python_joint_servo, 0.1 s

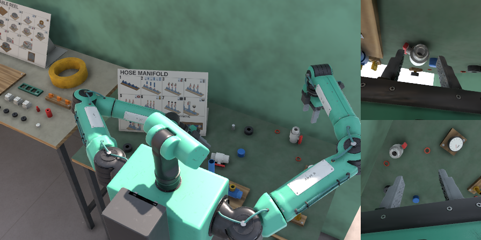R joints 113 35 -108 74 -72 91 -97, 700 -266 258, 1 0 -100, -73 -68 -1, 60. L joints 84 55 -105 121 -89 29 -19, 495 98 47, 15 -71 -68, 98 22 -1, 56. Torso joints 546. Base. Camera -550 -434 1443, 59 37 -71, 49 -87 -5
right.servo_j([1.975, 0.618, -1.883, 1.289, -1.249, 1.588, -1.695])
right.gripper.move(0.060)
left.servo_j([1.458, 0.969, -1.833, 2.117, -1.560, 0.508, -0.331])
left.gripper.move(0.056)
torso.move(0.546)
base.move(0.000, 0.000, 0.000)

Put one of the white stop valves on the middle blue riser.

left.servo_j([1.433, 0.915, -1.841, 2.088, -1.625, 0.485, -0.276])
